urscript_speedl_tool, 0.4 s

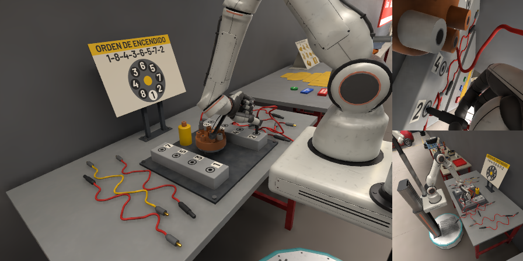R 233 389 884, 89 45 11, -16 6 99, 1, tips 26 50 154, 26 81 157, 9 64 89, -14 61 79, -31 60 71. Base. Camera 1328, -3 43 90, 100 7 0

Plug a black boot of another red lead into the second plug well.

speedl(in_tool([0.010, 0.001, 0.005, 0.00, 0.00, 0.00]), a=5)
rq_move(254)
set_thumb([0.000, 0.000, 0.000])
set_index([0.000, 0.000, 0.000])
set_middle([0.000, 0.000, 0.000])
set_ring([0.000, 0.000, 0.000])
set_little([0.000, 0.000, 0.000])
set_base([0.000, 0.000, 0.000])
